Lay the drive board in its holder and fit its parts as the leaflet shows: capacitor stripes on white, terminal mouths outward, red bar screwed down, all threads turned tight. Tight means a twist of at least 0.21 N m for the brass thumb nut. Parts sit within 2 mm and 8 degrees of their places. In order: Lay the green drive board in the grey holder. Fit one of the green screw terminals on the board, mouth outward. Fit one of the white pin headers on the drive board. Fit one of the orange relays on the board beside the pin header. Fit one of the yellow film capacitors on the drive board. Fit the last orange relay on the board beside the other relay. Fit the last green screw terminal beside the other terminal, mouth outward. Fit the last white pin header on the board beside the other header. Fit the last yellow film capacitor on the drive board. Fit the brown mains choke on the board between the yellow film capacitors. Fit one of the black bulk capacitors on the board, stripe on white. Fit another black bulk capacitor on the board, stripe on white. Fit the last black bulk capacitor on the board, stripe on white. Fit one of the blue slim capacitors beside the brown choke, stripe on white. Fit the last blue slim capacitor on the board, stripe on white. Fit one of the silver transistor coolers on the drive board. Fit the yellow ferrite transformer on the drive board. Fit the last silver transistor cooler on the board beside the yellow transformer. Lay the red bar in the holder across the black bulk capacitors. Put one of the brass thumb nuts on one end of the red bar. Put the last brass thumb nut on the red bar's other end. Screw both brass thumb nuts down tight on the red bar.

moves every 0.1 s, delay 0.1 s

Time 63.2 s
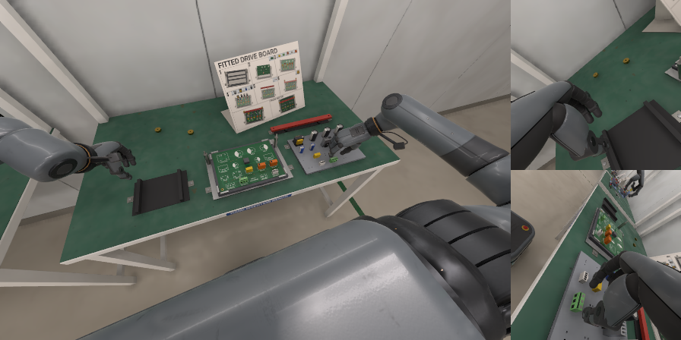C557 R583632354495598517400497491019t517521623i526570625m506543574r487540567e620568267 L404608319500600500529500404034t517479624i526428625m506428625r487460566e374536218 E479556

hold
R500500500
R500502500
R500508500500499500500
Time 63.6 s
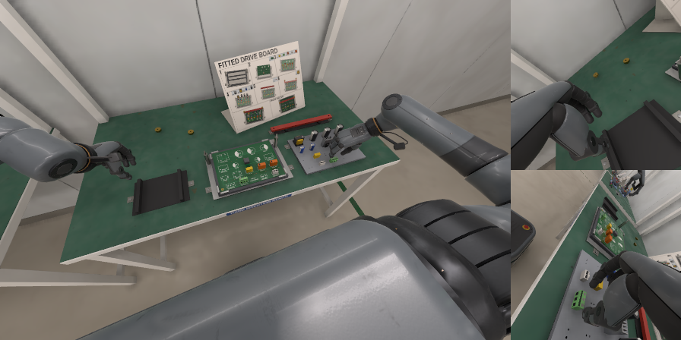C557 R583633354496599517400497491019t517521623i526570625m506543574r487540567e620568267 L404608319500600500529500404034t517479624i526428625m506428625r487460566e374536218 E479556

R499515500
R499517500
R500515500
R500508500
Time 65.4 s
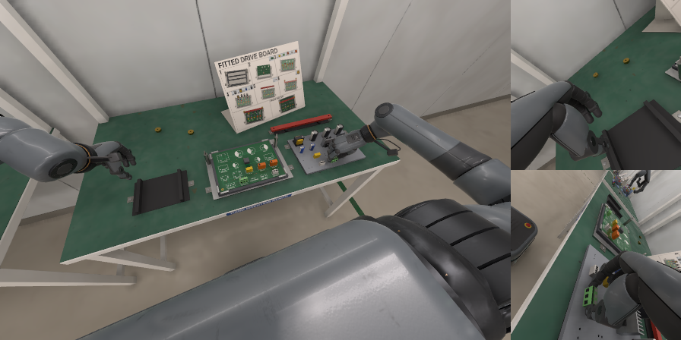C557 R583640354495599517401497490011t515527623i525566625m506543569r487540561e618571268 L405608319500600500529500404034t517479624i526428625m506428625r487460566e374536218 E479556

R499489500t505519494i498478492m500500497
R496479499t505518495i498480493m500500497r500501498
R484475495t505518495r500501498e505486494
R471477491m500501498e505486493
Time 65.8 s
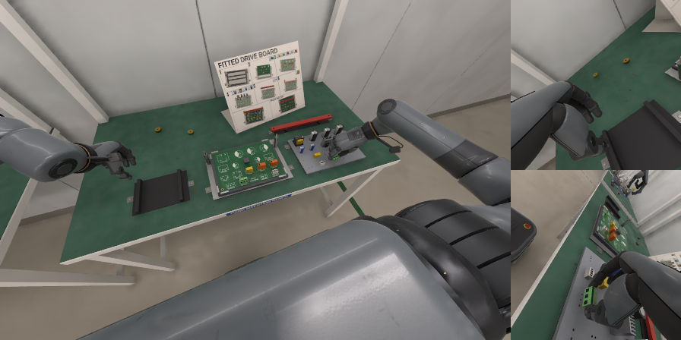C557 R581634354495598517401497490012t515527623i525566625m506544565r487541558e620568266 L404608319500600500529500404034t517479624i526428625m506428625r487460566e374536218 E479556

R460486488r500501499e503492495
R454496486500501501500m500501499e501497498
R452500486t505520494i498479492r500501499e501495501
R452500486
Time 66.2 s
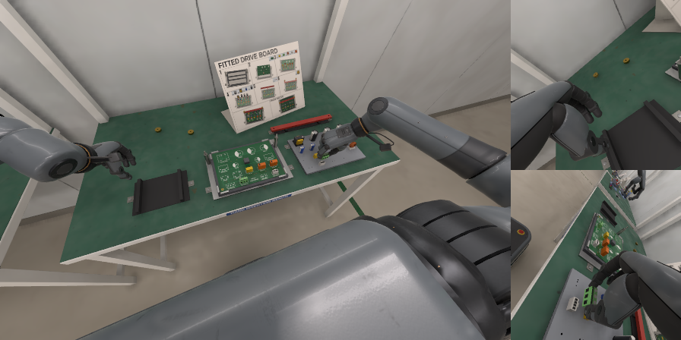C557 R563629348495598517400497491012t515526623i525566625m506545564r487542557e621565266 L405608319500600500529500404034t517479624i526428625m506428625r487460566e374536218 E479556

R451500485i498478492
R450499485
R451499485
R451500486501501501500
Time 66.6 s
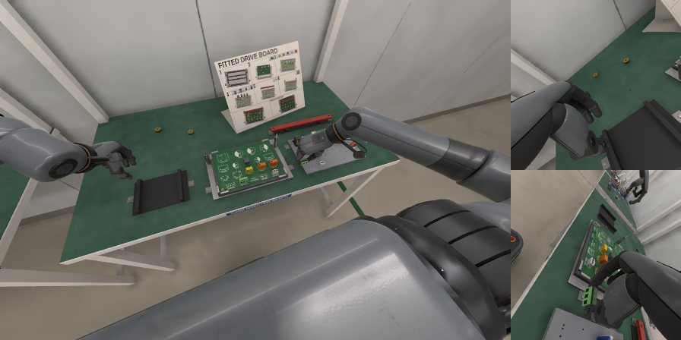C557 R541629342495599517400497491012t516526623i525566625m506545563r486543556e619563272 L405608319500600500530500404034t517479624i526428625m506428625r487460566e374536218 E479556

R451500486
R451499486
R451499486
R451500486
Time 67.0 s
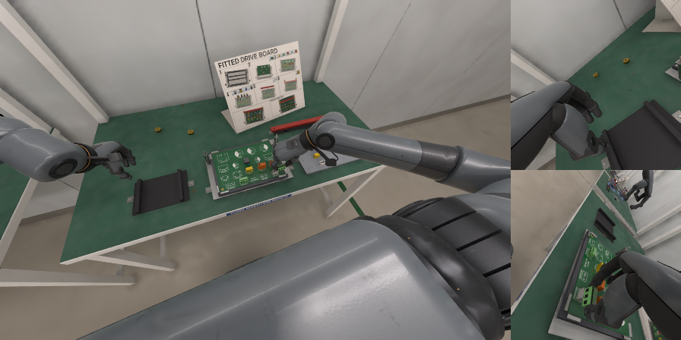C557 R520629336495598517400497492012t516526623i525566625m506545563r486543556e615569281 L405608319500600500530500404034t517479624i526428625m506428625r487460566e374536218 E479556

R451500486
R450499486501500500500
R451499486501501500500
R452500485501501501500
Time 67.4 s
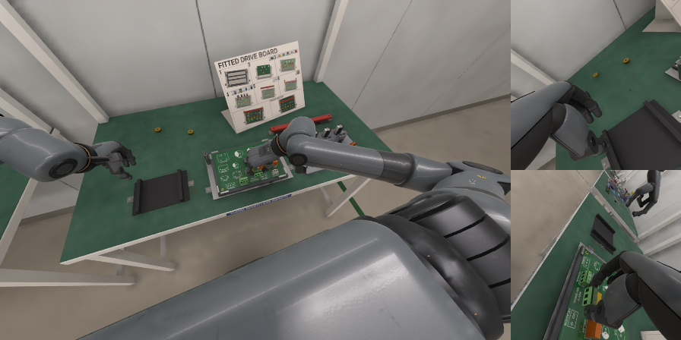C557 R498629330496598518400497492012t516526623i525566625m506545563r486543556e603584290 L404608319500600500530500404034t517479624i526428625m506428625r487460566e374536218 E479556

R456503486
R462506489
R476511493
R490514496
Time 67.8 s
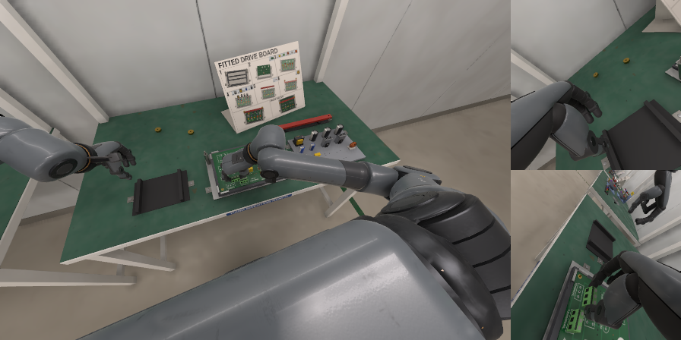C557 R480631325495598518400496493012t516526623i525566625m506545563r486543556e590595295 L405608319500600500530500404034t517479624i526428625m506428625r487460566e374536218 E479556

R498510499
hold
hold
hold
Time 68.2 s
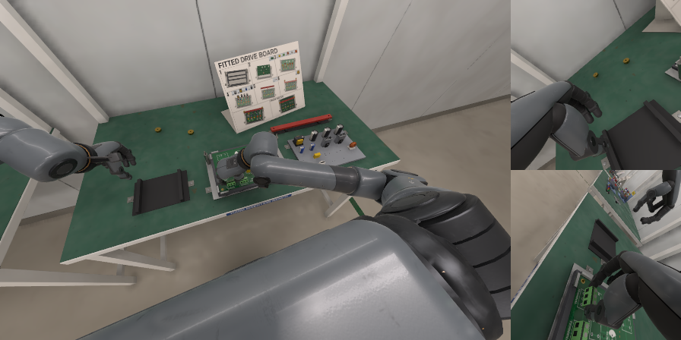C557 R478635324495598519400496493012t516526623i525566625m506545563r486543556e589596295 L405608319500600500529500404034t517479624i526428625m506428625r487460566e374536218 E479556

R499501500
R499502500500501499500
R499503500
R499502500
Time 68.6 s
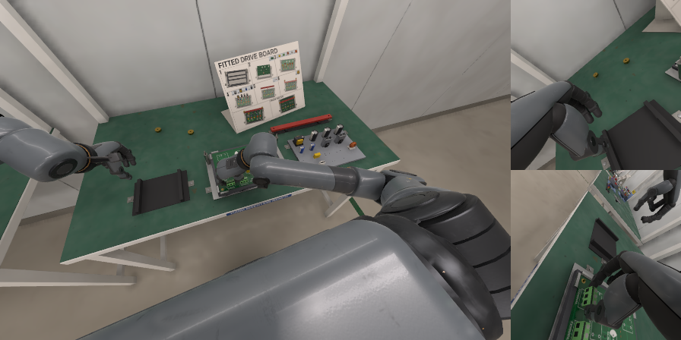C557 R478636324496598518400497494012t516526623i525566625m506545563r486543556e589597295 L405608319500600500529500404034t517479624i526428625m506428625r487460566e374536218 E479556

R499502501
R499502501
R499502500t506520494i498479492
R500502500
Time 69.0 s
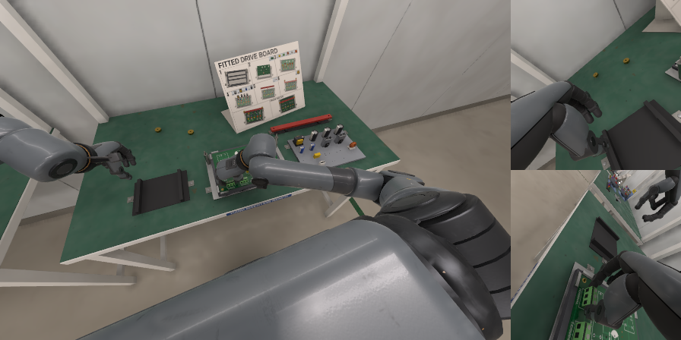C557 R478637324496598519400497494012t516526623i525566625m506545563r486543556e588597294 L405608319500600500529500404034t517479624i526428625m506428625r487460566e374536218 E479556

R501502500
hold
hold
R500502500
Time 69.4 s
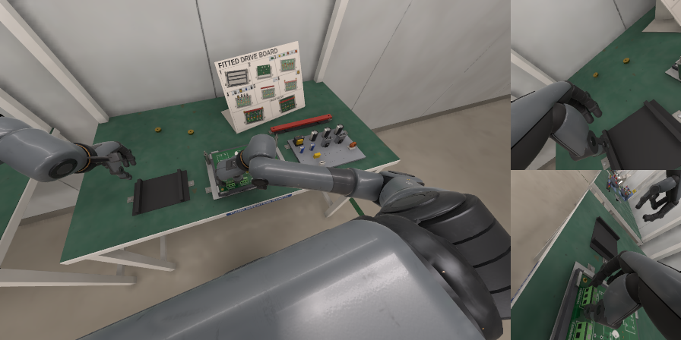C557 R478637324496598519400497494013t517526623i525566625m506545563r486543556e588597294 L405608319500600500529500404034t517479624i526428625m506428625r487460566e374536218 E479556

R500503500t504516496i499483495
Rt501505499i499494499
R500501499t500499500i500501500
Rt500499500i500501500
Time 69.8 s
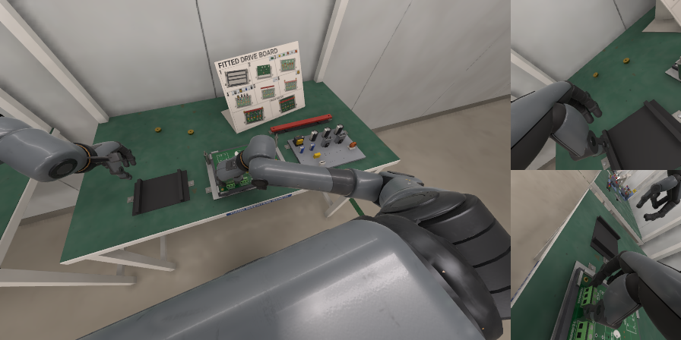C557 R478638324496598519400497494014t516525623i525567625m506545563r486543556e588597294 L405608319500600500529500404034t517479624i526428625m506428625r487460566e374536218 E479556

Rt500499500i500502500
Rt500498500i500502500
Rt500497500i500502500
hold
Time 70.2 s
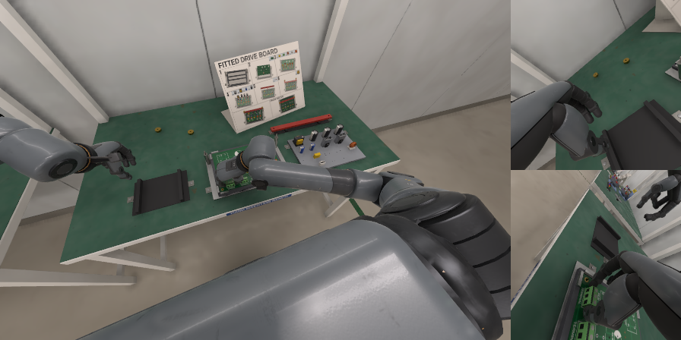C557 R478638324496598518400497494018t516523623i526569625m506545563r486543556e588597294 L405608319500600500529500404034t517479624i526428625m506428625r487460566e374536218 E479556

Rt500499500m500499505r500499504
Rt501500500r500499505
R501498500m500499505r500499505
R502489501
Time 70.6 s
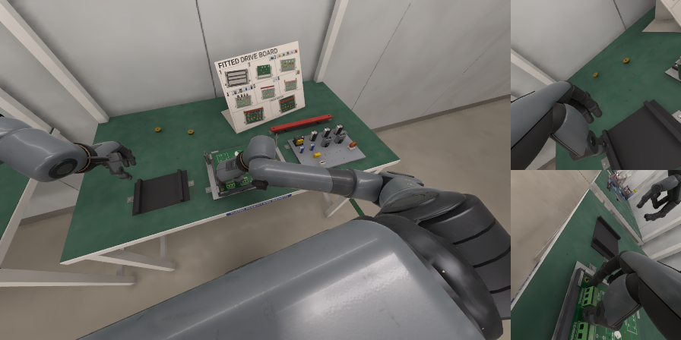C557 R478638324496598519400497494019t517522623i526570625m506544568r487541561e588597294 L405608319500600500529500404034t517479624i526428625m506428625r487460566e374536218 E479556

R506480502t500503500i500497499m500500507r500499506
R522482506i500495499m500500505e519485497
R539490511t500509498i499489497m500501502r500500502e533477488
R548496513t500501500i500500501m500501501r500500501e538470483
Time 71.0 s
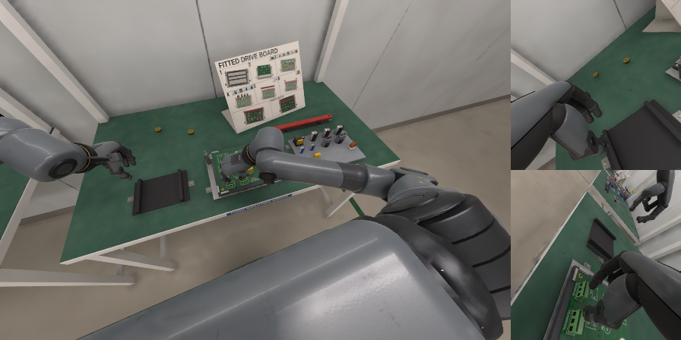C557 R487631327496598519400497494012t517526623i525564624m506544574r487541566e597591292 L405608319500600500529500404034t517479624i526428625m506428625r487460566e374536218 E479556

R550499514499500500500t501507499i500495499m500500499r500500499
R550501514t500497501i501505501m500500501r500500501
R550501514499501500500m500500501r500500501
R550500515
